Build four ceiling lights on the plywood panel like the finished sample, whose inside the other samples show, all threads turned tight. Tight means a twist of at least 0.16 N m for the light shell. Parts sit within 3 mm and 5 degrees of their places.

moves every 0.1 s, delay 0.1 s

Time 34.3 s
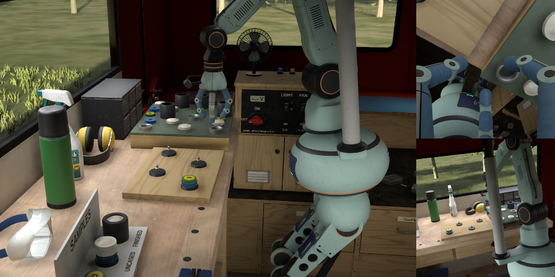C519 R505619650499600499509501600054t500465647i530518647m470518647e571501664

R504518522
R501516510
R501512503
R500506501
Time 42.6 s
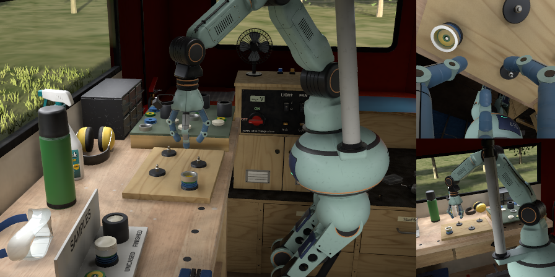C519 R485618592500600499509501600054t500465646i530517646m470517646e547516639

R496496556
R496498556
R496500556
R496501555
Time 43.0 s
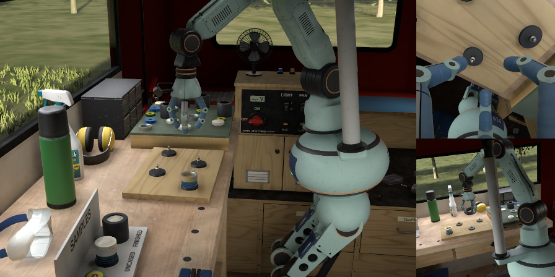C519 R483616616500600499509501600054t500465646i530517646m470517646e551510650

R496502555
R496502555
R496505556
R496507555
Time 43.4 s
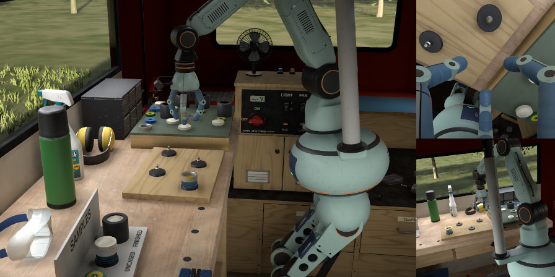C519 R482617640500600499509501600054t500465646i530517646m470517646e554508659

R496510552501500499500
R496514545
R497517531
R499518517
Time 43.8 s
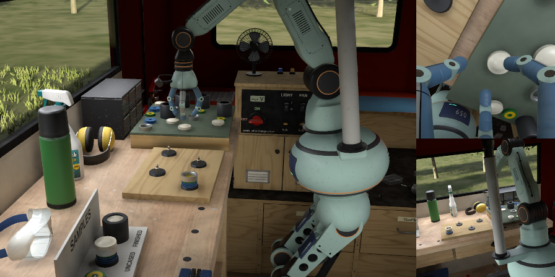C519 R481621663500600499509501600054t500465646i530517646m470517646e551509665

R499514506
R500509501
R500505500
hold
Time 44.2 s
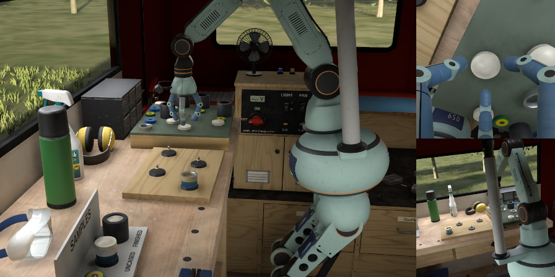C519 R480627667500600500509500600054t500465646i530517646m470517646e548511667

hold
hold
R501502500
R501506500
R500509500
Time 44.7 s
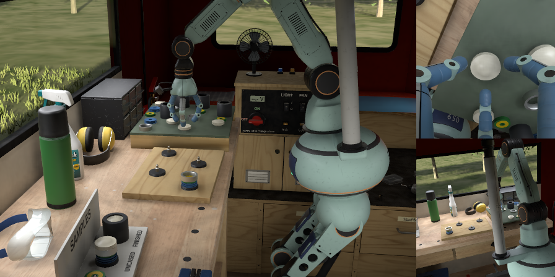C519 R481628667500600500509500600054t500465646i530517646m470517646e548511667

R499510500
R500509500
R500506500
hold
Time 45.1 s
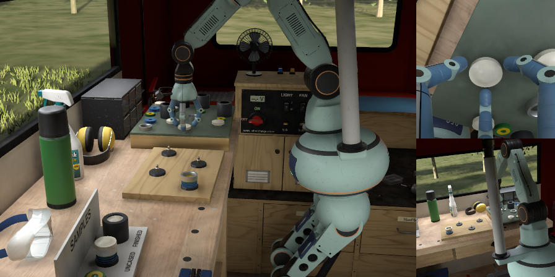C519 R481632667500600500509500600054t500465646i530517646m470517646e546512667

R500501500
Rt500505500i496498500m504498500
R500500500
Ri496498500
